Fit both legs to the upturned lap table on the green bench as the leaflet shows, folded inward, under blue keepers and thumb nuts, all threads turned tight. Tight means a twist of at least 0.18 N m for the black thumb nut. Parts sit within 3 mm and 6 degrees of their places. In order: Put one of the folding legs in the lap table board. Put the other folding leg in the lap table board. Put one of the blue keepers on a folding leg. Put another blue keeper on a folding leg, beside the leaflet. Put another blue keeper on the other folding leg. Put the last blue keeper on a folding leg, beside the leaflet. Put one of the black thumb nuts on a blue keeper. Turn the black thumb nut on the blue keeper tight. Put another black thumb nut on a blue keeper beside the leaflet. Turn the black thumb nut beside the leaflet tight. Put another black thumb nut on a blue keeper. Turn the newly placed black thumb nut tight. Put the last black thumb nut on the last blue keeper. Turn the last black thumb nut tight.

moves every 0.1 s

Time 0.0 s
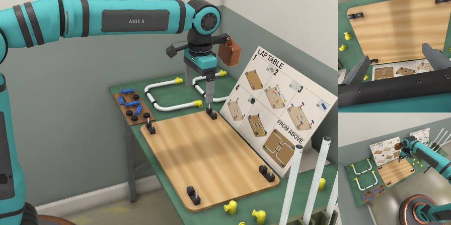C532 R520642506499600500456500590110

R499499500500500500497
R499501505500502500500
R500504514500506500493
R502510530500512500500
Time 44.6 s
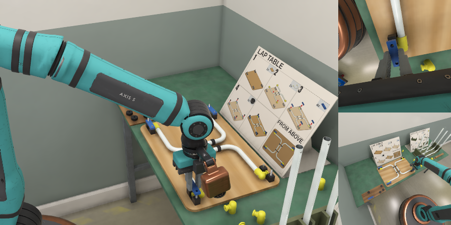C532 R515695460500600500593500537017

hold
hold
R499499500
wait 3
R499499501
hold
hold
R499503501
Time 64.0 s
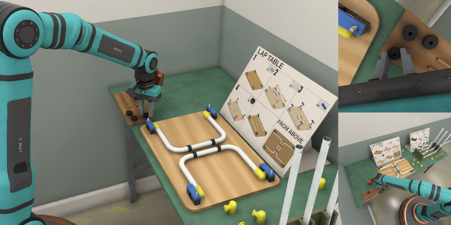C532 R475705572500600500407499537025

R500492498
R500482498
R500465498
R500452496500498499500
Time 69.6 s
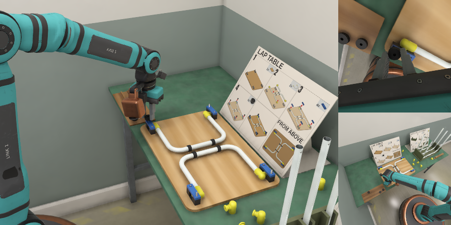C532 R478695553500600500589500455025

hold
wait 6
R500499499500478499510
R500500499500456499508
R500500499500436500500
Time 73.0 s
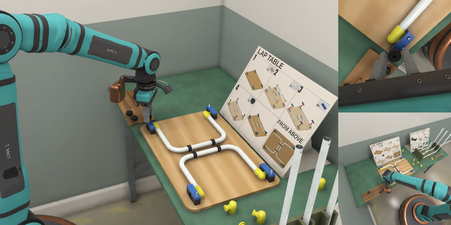C532 R478696553500600500487500401033

R499499500500422500500
R499499499500432500500
R500499499500452500500
R500499499500483500467
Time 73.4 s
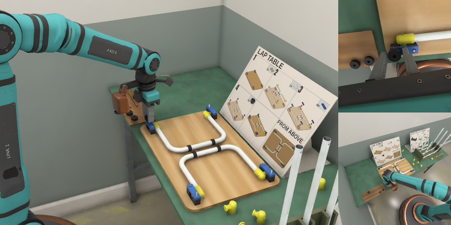C532 R478696553500600500551500414033

R500499499500520500500
R500499499500550500500
R500499499500568500500
R499499499500576500500
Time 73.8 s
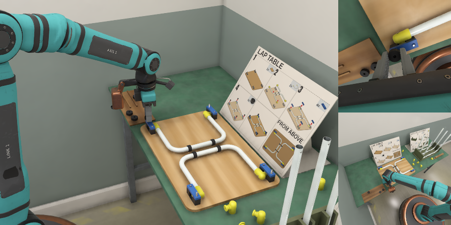C532 R478696553500600500510500400024

R499499499500579500500
R499499499500580500500
R499499499501580500500
R500499500501580500500
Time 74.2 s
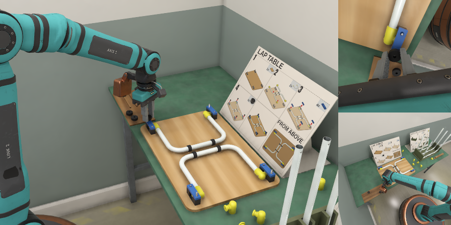C532 R478696553500600499434500425024

R500499500501581500500
R500499500501581500500
R500499500501581499500
R500499500501580499500
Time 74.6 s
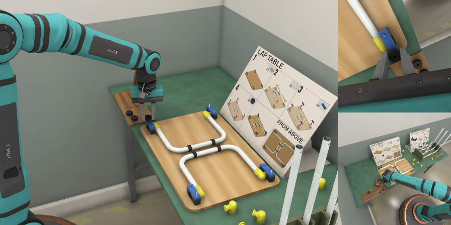C532 R478696553499600499400499498024

R500499500501580499500
R500499500501580499500
R500499500501581499500
R500499500501581499500
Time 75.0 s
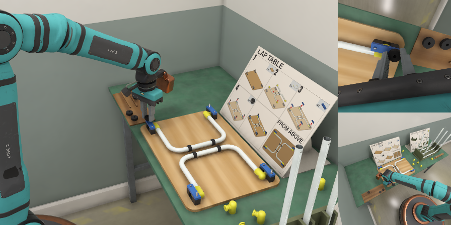C532 R478696553499600500431500572024

R500499500501581499500
R500499499500580499500
R500499499500580499500
R500499499500580499500
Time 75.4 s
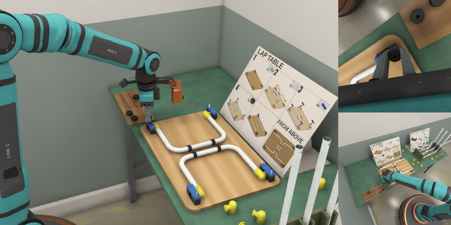C532 R478696553500600500506500600024

R500499499500580500500
R500499499500581500500
R500499499500581500500
R500499499500581500500
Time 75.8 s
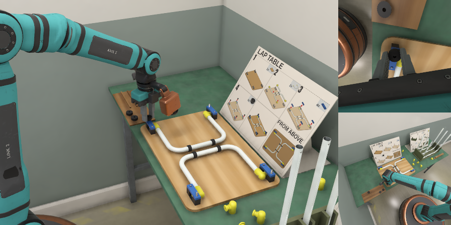C532 R478696553500600500571500570024

R500499499500580500500
R500499499500580500500
R500499499500580500500
R500499499500570500500
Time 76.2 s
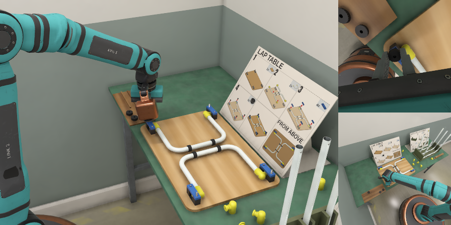C532 R478696553500600500599500485024

R500499499500549500500
hold
hold
hold
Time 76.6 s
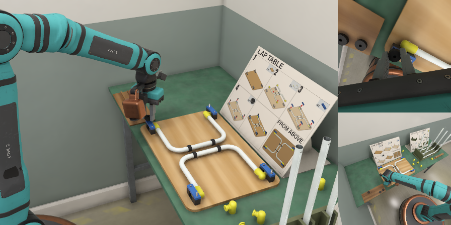C532 R478696553500600500589500455024

hold
hold
hold
R500499499500478499510
R500499499500455499509
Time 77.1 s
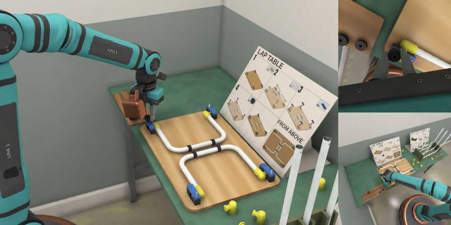C532 R478696553500600500590500457034

R499498499500435499500
R499498499500426500500
R499498499500423500500
R500499499500422500500
